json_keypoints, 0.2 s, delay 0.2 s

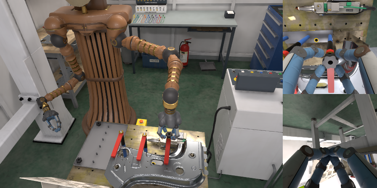R 467 -279 -5, 58 58 -58, -7 74 67, 6, tips 0 -14 178, 11 -2 179, 1 11 178, -10 -1 179. L 721 635 314, 0 0 -100, -63 78 0, 45, tips 0 32 179, 33 0 179, 0 -32 178, -32 0 179. Base. Camera 1513 615 1233, -78 -12 -62, -12 99 -5
{"right": {"points": [397.3, -348.6, 64.1, 467.8, -289.0, -13.7, 466.0, -269.7, 3.8], "thumb": [0.0, -14.4, 178.2], "index": [11.1, -2.2, 178.8], "middle": [0.9, 11.4, 178.5], "ring": [-10.4, -0.7, 179.0]}, "left": {"points": [720.7, 634.5, 434.2, 700.7, 659.8, 314.2, 741.2, 609.6, 314.2], "thumb": [0.0, 32.0, 178.8], "index": [32.7, -0.3, 179.3], "middle": [-0.3, -32.1, 178.5], "ring": [-31.9, -0.2, 178.7]}, "base": [0.0, 0.0, 0.000]}

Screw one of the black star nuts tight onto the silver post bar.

{"right": {"points": [397.2, -348.8, 63.1, 467.4, -286.8, -12.6, 466.0, -272.1, 0.8], "thumb": [0.0, -12.1, 176.9], "index": [7.4, -2.3, 177.0], "middle": [0.7, 7.7, 176.5], "ring": [-6.2, 0.0, 176.6]}, "left": {"points": [720.2, 634.9, 432.0, 688.1, 639.4, 312.1, 751.8, 630.7, 311.9], "index": [32.7, -0.6, 179.8], "middle": [-0.4, -32.3, 178.4], "ring": [-31.3, -0.2, 178.8]}}
